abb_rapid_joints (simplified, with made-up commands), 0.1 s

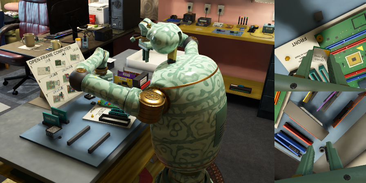R joints 118 75 -82 105 -136 143 103, 445 -418 1002, -1 0 -100, 80 -60 0, 26. L joints 113 8 -92 86 -116 109 13, 500 -17 921, 0 0 -100, -49 -87 0, 31. Torso joints 197. Base. Camera -293 1085 1595, 42 -80 -44, -88 -47 2
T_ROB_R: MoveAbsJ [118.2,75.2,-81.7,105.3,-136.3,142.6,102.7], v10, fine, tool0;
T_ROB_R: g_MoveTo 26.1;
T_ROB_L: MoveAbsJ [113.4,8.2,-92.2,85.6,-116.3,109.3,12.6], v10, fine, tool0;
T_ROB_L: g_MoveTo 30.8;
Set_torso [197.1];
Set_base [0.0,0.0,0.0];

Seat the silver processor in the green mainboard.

T_ROB_R: MoveAbsJ [118.1,75.2,-81.6,105.2,-136.2,142.5,102.7], v10, fine, tool0;
T_ROB_L: MoveAbsJ [110.8,1.5,-89.2,86.7,-120.2,111.3,41.5], v400, fine, tool0;
T_ROB_L: g_MoveTo 0.2;
